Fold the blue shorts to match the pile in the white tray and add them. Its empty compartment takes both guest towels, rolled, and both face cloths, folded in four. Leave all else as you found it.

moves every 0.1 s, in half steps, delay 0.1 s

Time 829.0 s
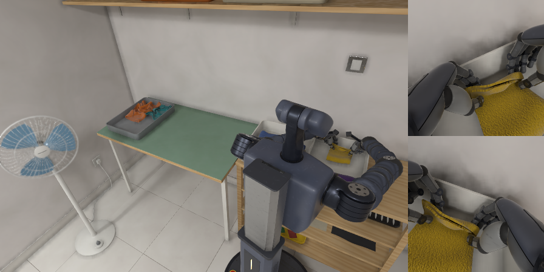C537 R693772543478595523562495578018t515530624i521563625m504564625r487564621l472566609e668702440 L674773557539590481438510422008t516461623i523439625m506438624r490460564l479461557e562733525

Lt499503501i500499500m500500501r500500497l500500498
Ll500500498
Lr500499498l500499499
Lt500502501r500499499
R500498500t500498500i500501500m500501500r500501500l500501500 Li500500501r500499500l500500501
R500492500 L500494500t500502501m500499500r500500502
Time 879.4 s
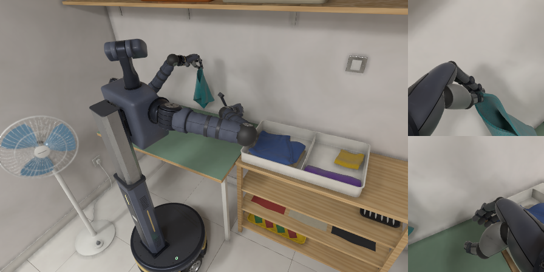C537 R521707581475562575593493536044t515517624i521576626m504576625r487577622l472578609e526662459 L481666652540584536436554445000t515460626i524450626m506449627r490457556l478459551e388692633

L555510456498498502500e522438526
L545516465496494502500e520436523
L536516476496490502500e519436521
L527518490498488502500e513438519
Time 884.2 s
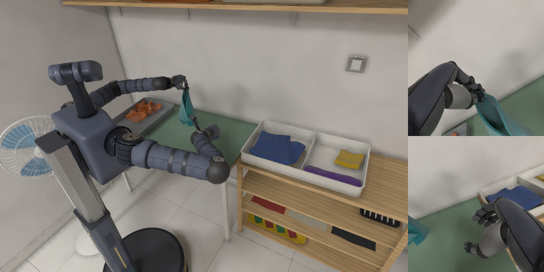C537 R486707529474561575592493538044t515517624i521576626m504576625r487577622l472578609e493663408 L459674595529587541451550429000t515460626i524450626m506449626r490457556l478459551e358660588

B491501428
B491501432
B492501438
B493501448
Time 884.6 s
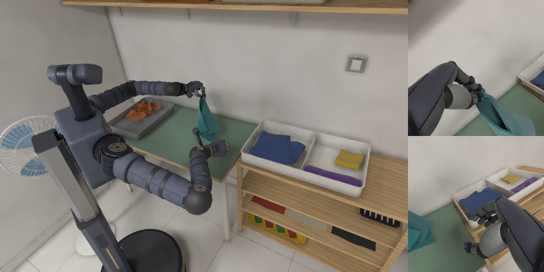C537 R496707494493561579599493514044t515517624i521576626m504576625r487577622l472578609e471663372 L485674565537587533435550443000t515460626i524450626m506449626r490457556l478459551e389660581

B495501460
R499500504 B497501473
L497500505 B499501486
R500500506 L498502507
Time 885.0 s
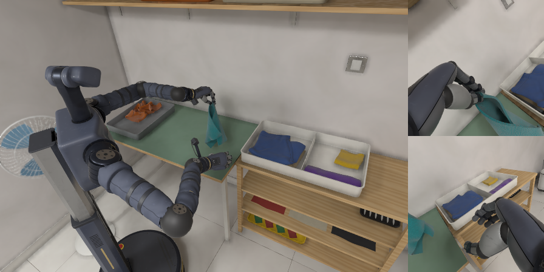C537 R497707478502561579600493504044t515517624i521576626m504576625r487577622l472578609e462663362 L495674549541587529429550450000t515460626i524450626m506449626r490457556l478459551e398660577

hold
L499500502
hold
hold
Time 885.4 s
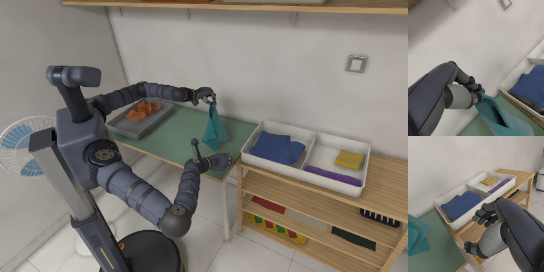C537 R497707479502561579600493503044t515517624i521576626m504576625r487577622l472578609e462663362 L494675550541587529429550450000t515460626i524450626m506449626r490457556l478459551e398660578

hold
hold
B500500500
hold
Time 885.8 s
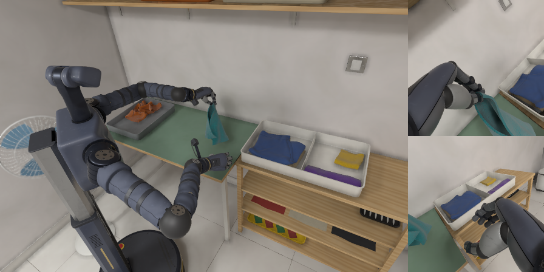C537 R497707479502561579600493503044t515517624i521576626m504576625r487577622l472578609e462663362 L495674550541587529429550450000t515460626i524450626m506449626r490457556l478459551e398660578

hold
E499500
E484500
E456500
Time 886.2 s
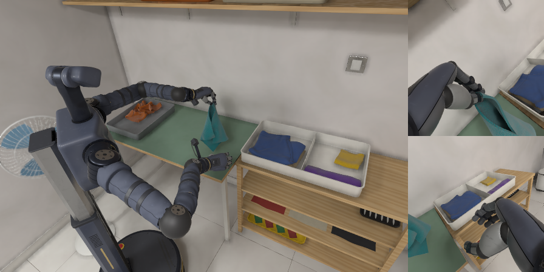C537 R497707479502561579600493503044t515517624i521576626m504576625r487577622l472578609e462663362 L495674550541587529429550450000t515460626i524450626m506449626r490457556l478459551e398660578

E422500
E393500
E378500
E381500
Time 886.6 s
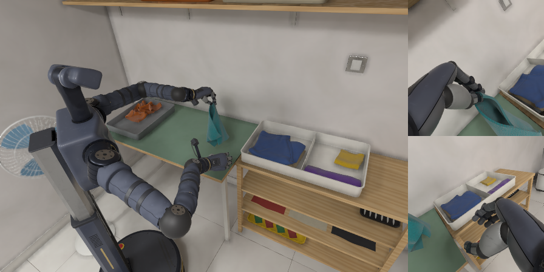C537 R497707479502561579600493503044t515517624i521576626m504576625r487577622l472578609e462663362 L495674550541587529429550450000t515460626i524450626m506449626r490457556l478459551e398660578

E401500
E435500
hold
hold
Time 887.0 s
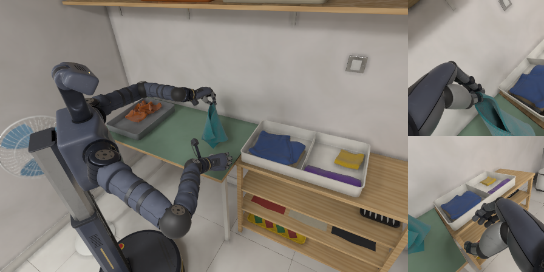C537 R497707479502561579600493503044t515517624i521576626m504576625r487577622l472578609e462663362 L495674550541587529429550450000t515460626i524450626m506449626r490457556l478459551e398660578

hold
hold
hold
hold
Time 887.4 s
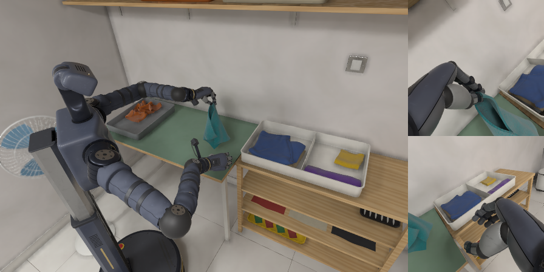C537 R497707479502561579600493503044t515517624i521576626m504576625r487577622l472578609e462663362 L495674550541587529429550450000t515460626i524450626m506449626r490457556l478459551e398660578

hold
hold
hold
hold
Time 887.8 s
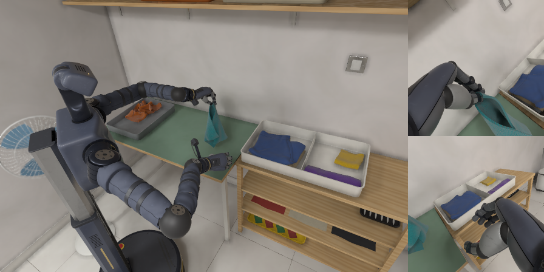C537 R497707479502561579600493503044t515517624i521576626m504576625r487577622l472578609e462663362 L495674550541587529429550450000t515460626i524450626m506449626r490457556l478459551e398660578

hold
hold
hold
hold
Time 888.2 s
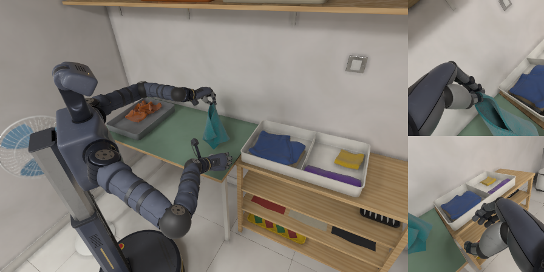C537 R497707479502561579600493503044t515517624i521576626m504576625r487577622l472578609e462663362 L495674550541587529429550450000t515460626i524450626m506449626r490457556l478459551e398660578

hold
hold
hold
hold
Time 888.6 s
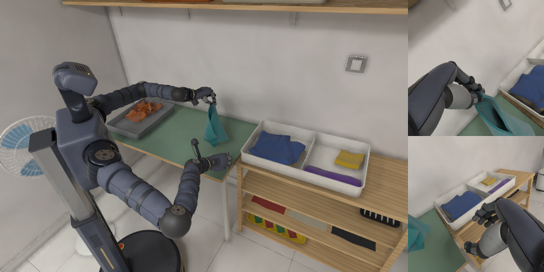C537 R497707479502561579600493503044t515517624i521576626m504576625r487577622l472578609e462663362 L495674550541587529429550450000t515460626i524450626m506449626r490457556l478459551e398660578

hold
hold
hold
hold
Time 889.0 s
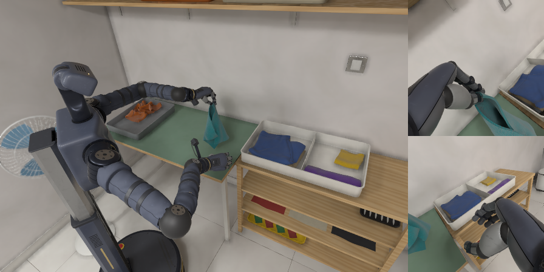C537 R497707479502561579600493503044t515517624i521576626m504576625r487577622l472578609e462663362 L495674550541587529429550450000t515460626i524450626m506449626r490457556l478459551e398660578

hold
hold
hold
hold
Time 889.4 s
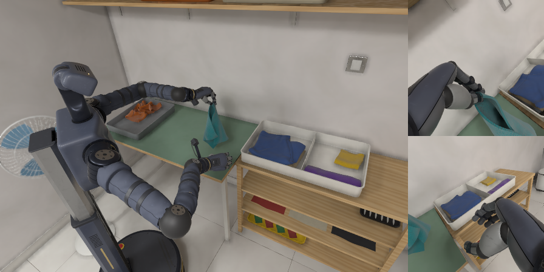C537 R497707479502561579600493503044t515517624i521576626m504576625r487577622l472578609e462663362 L495674550541587529429550450000t515460626i524450626m506449626r490457556l478459551e398660578

hold
hold
hold
hold
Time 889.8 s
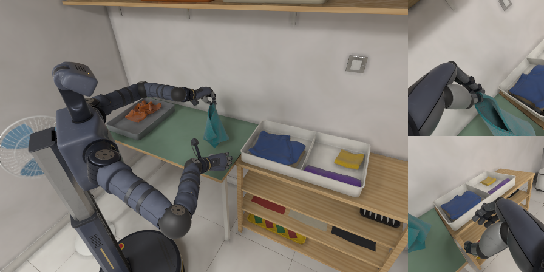C537 R497707479502561579600493503044t515517624i521576626m504576625r487577622l472578609e462663362 L495674550541587529429550450000t515460626i524450626m506449626r490457556l478459551e398660578

hold
hold
hold
hold
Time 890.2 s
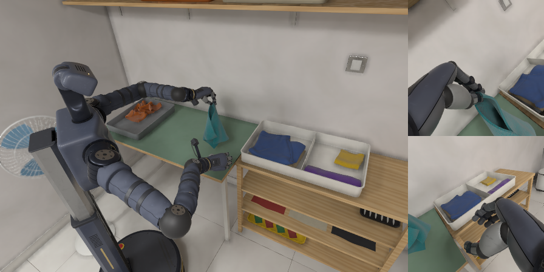C537 R497707479502561579600493503044t515517624i521576626m504576625r487577622l472578609e462663362 L495674550541587529429550450000t515460626i524450626m506449626r490457556l478459551e398660578

hold
hold
hold
hold
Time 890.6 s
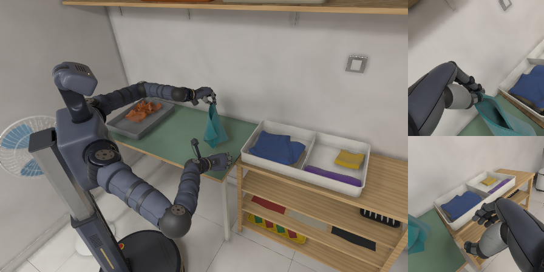C537 R497707479502561579600493503044t515517624i521576626m504576625r487577622l472578609e462663362 L495674550541587529429550450000t515460626i524450626m506449626r490457556l478459551e398660578

hold
hold
hold
hold
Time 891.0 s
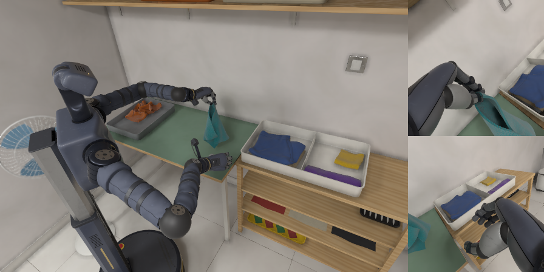C537 R497707479502561579600493503044t515517624i521576626m504576625r487577622l472578609e462663362 L495674550541587529429550450000t515460626i524450626m506449626r490457556l478459551e398660578

hold
hold
hold
hold
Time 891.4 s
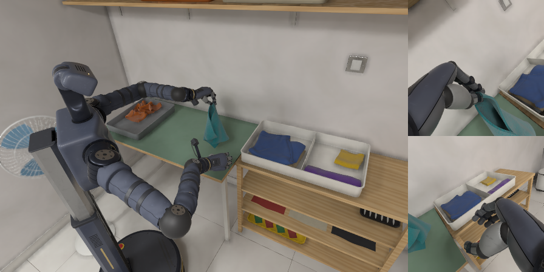C537 R497707479502561579600493503044t515517624i521576626m504576625r487577622l472578609e462663362 L495674550541587529429550450000t515460626i524450626m506449626r490457556l478459551e398660578

hold
hold
hold
hold
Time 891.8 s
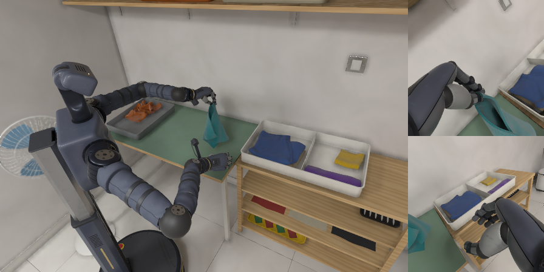C537 R497707479502561579600493503044t515517624i521576626m504576625r487577622l472578609e462663362 L495674550541587529429550450000t515460626i524450626m506449626r490457556l478459551e398660578

hold
hold
hold
hold
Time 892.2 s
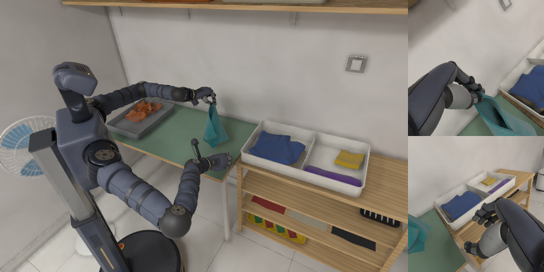C537 R497707479502561579600493503044t515517624i521576626m504576625r487577622l472578609e462663362 L495674550541587529429550450000t515460626i524450626m506449626r490457556l478459551e398660578

hold
hold
hold
hold
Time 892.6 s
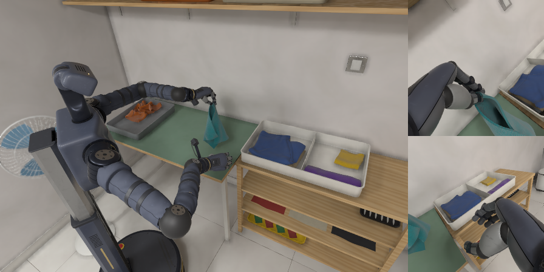C537 R497707479502561579600493503044t515517624i521576626m504576625r487577622l472578609e462663362 L495674550541587529429550450000t515460626i524450626m506449626r490457556l478459551e398660578

hold
R494502510504504500500t500504500i500495500m500497500r500498500l500498500 L500500500498500503500
R487504522507510500500t500506500i500494500m500495500r500495500l500496500 L498502499497502510500
R478508536512516500500t500506500m500495500l500496500 L498504499493502515500
R476510544514518499500t500504499i500496499m500499499r500495500l500496500 L498506499492502516500
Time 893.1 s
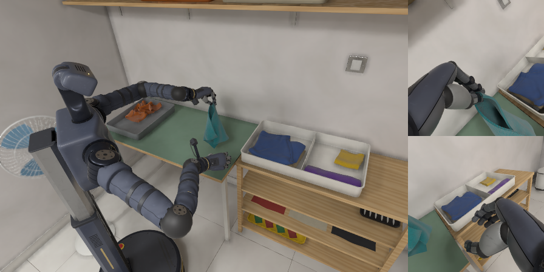C537 R496707481504559581600493500038t515520625i521572626m504574625r487575622l472576609e463665364 L494675550538588527427547450000t515460626i524450626m506449626r490457556l478459551e398660577

R474510547516520500500t500511498i500494498m500497499 L499506497491502518500
R473510549516520500500t499500500i500500499m500499500 L499506497491502518500
R471510548516520500500t500498501i500502501e504572563 L499504497491502518500
R472510546516520500500t500495501i500503501e494580564 L499506497491502518500
